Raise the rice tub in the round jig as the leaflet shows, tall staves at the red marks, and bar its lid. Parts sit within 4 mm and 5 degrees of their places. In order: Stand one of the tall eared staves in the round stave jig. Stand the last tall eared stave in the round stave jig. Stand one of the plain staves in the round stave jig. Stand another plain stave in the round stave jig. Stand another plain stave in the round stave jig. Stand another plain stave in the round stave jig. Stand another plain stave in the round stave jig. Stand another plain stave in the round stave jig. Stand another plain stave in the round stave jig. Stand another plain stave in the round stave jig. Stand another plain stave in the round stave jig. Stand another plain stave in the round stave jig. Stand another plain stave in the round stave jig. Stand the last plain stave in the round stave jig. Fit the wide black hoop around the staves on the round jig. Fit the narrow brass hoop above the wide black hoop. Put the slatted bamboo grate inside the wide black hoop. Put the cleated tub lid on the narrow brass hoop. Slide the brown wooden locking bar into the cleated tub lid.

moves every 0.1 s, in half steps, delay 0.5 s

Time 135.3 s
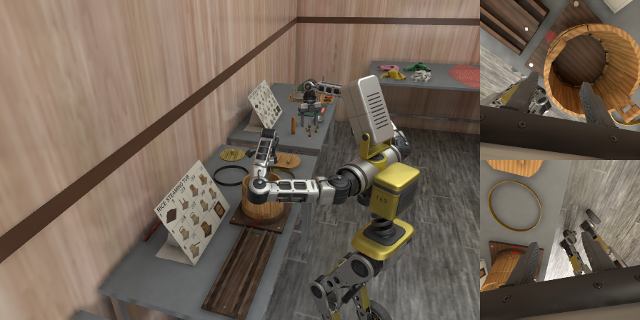C529 R582705695499599484600500497061e644656667 L517717602489599498488501599060e508683536

R460568497490556509500 L491504629498498521500
R468554498494546508500 L491510610499498519500
R479538498495532505500 L494516583500498515500
R487522499497518503500 L497516549501500510500
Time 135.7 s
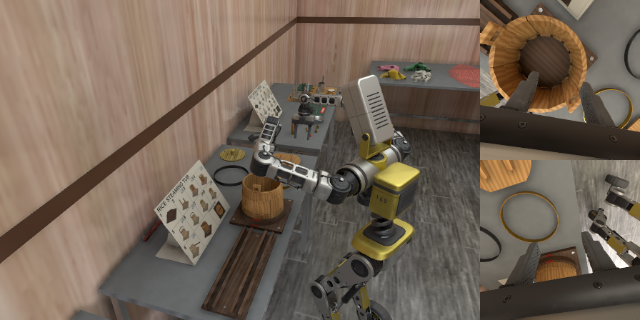C529 R573723694488597477587499451061e643667671 L514716630473596495486501599060e516671562

L497510519
hold
L500504500
hold
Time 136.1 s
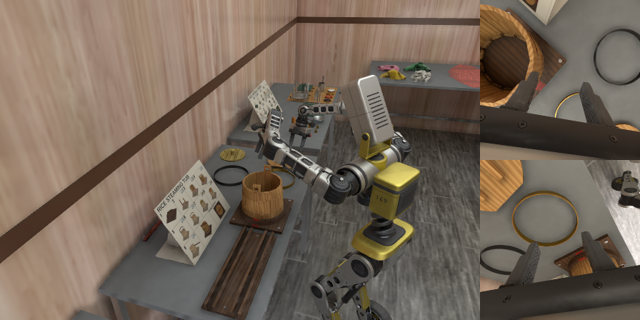C529 R566735693475594478566500425061e643672673 L513717653460591492483501599060e530672585

B500500497
B500500488
B500500475
R502500501 B500500462
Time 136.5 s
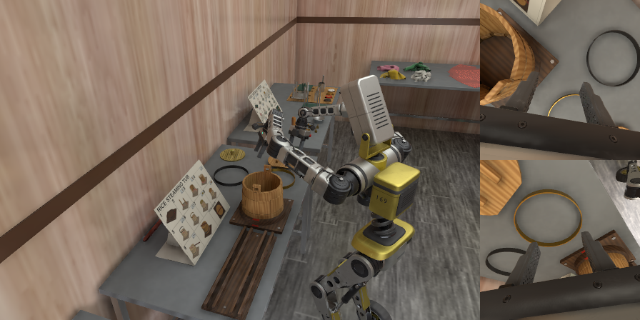C529 R565736693474594478564500423061e643672673 L512718655458590493484500599060e532673587

L502500501 B500500451
R502500501 L502500501 B500500441
R502500501500502500500 B500500434
L502500501 B500500428
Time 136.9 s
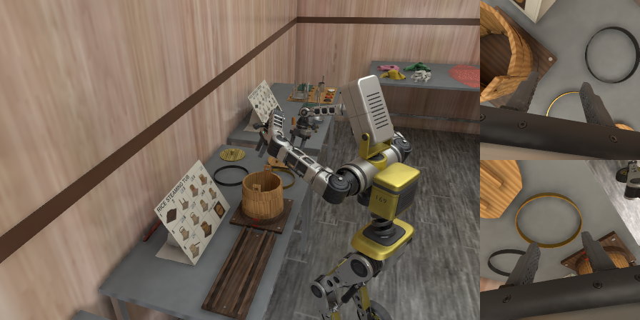C529 R570736695473594479561500421061e647672673 L516718660458591495487500599060e533673591

B500500424
B500500422
B500500423
B500500426
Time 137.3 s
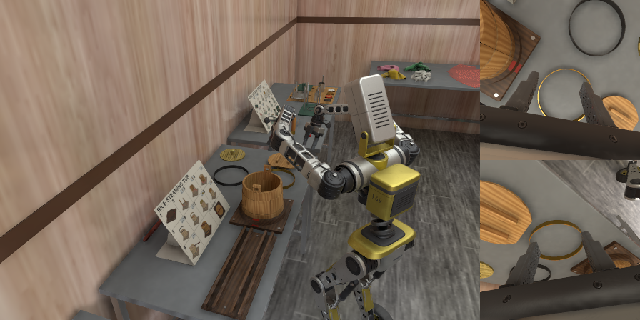C529 R594736704470594484546500411061e666672669 L534718678458591502504500600060e540673607

B500500431
B500500437
B500500446
L498500501 B500500456
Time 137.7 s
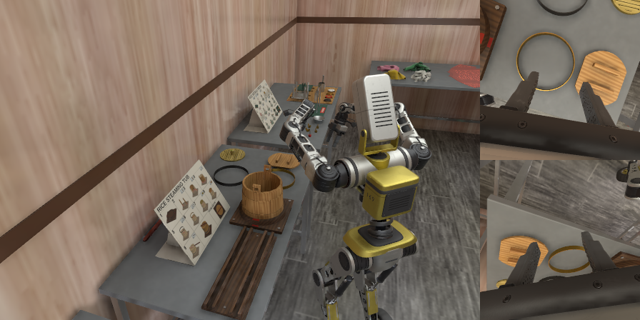C529 R628736709467594491525500403061e690672658 L564718697459590511527500596060e553673627

R498500501 B500500468
B500500480
R496500499 L496500499 B501500492
R496500499500498500500 B508500499
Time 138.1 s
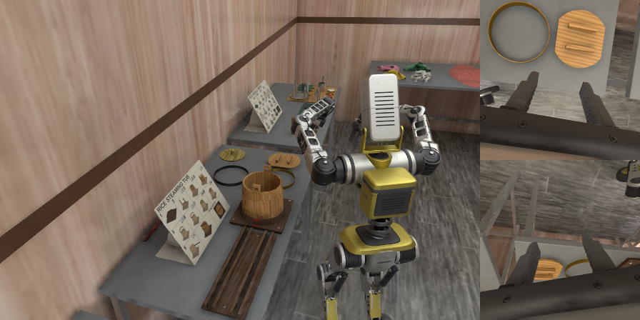C529 R656736707466594498506500400061e708672646 L591718708462590519544500590060e567673641

B521500501
R499502504500500500500 B535500501
B547500500
B555500500
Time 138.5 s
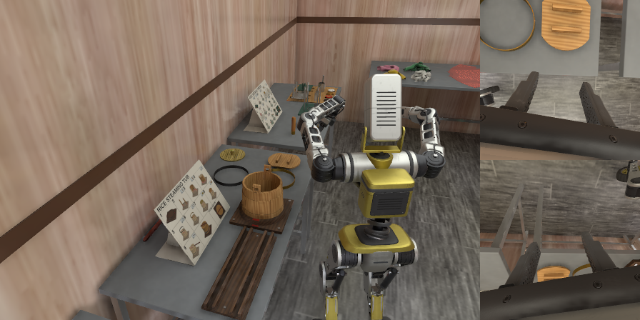C529 R666736706466594500499500400061e713672641 L601718710463590522551500586060e572673646

B561500500
B563500500
B561500500
B556500500
